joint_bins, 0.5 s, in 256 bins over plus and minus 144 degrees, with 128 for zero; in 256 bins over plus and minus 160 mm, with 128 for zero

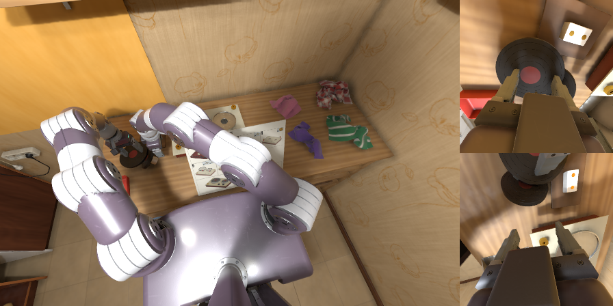R joints -44 64 6 59 -5 42 -43, 482 203 128, 15 7 -99, 99 0 15, 76. L joints 22 61 17 60 9 48 -28, 522 349 74, -5 -14 -99, 0 -99 14, 68. Torso joints 774. Base. Camera 7 -12 831, 46 -11 -88, -23 -97 0

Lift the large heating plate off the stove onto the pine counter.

128 128 128 128 128 128 128 206 128 129 128 128 128 128 128 184 128 128 128 128
